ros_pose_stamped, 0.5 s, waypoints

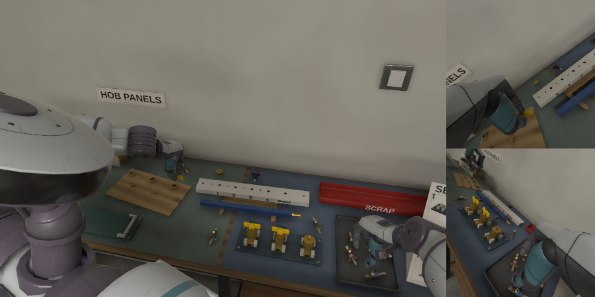R 689 -323 99, 3 12 -99, 70 70 11, 28, tips 21 24 153, 22 91 155, 9 54 93. L 630 318 142, 5 1 -100, -96 -27 -5, 0, tips 21 -43 153, 25 -71 155, 9 -55 79. Base. Camera -62 -386 954, 66 47 -59, 56 -83 -3
right_pose: {position: {x: 0.6894, y: -0.3230, z: 0.0987}, orientation: {x: -0.379, y: -0.923, z: -0.061, w: 0.009}}
right_gripper: {position: 0.0280}
right_thumb: {thumb_x: 0.0211, thumb_y: 0.0245, thumb_z: 0.1534}
right_index: {index_x: 0.0217, index_y: 0.0915, index_z: 0.1546}
right_middle: {middle_x: 0.0088, middle_y: 0.0544, middle_z: 0.0927}
left_pose: {position: {x: 0.6298, y: 0.3181, z: 0.1423}, orientation: {x: -0.796, y: 0.605, z: -0.018, w: 0.019}}
left_gripper: {position: 0.0000}
left_thumb: {thumb_x: 0.0210, thumb_y: -0.0432, thumb_z: 0.1525}
left_index: {index_x: 0.0252, index_y: -0.0715, index_z: 0.1546}
left_middle: {middle_x: 0.0090, middle_y: -0.0554, middle_z: 0.0787}
base: {forward: 0.0000, left: 0.0000, turn_left: 0.000}

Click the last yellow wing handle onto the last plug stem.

right_pose: {position: {x: 0.6888, y: -0.3231, z: 0.0974}, orientation: {x: -0.379, y: -0.923, z: -0.061, w: 0.010}}
right_gripper: {position: 0.0275}
right_thumb: {thumb_x: 0.0212, thumb_y: 0.0253, thumb_z: 0.1530}
right_index: {index_x: 0.0216, index_y: 0.0908, index_z: 0.1546}
right_middle: {middle_x: 0.0088, middle_y: 0.0546, middle_z: 0.0928}
left_pose: {position: {x: 0.6443, y: 0.1751, z: 0.1420}, orientation: {x: -0.812, y: 0.584, z: -0.017, w: 0.019}}
left_gripper: {position: 0.0006}
left_thumb: {thumb_x: 0.0250, thumb_y: -0.0602, thumb_z: 0.1475}
left_index: {index_x: 0.0275, index_y: -0.0546, index_z: 0.1484}
left_middle: {middle_x: 0.0090, middle_y: -0.0554, middle_z: 0.0786}
base: {forward: -0.0001, left: 0.0000, turn_left: 0.000}
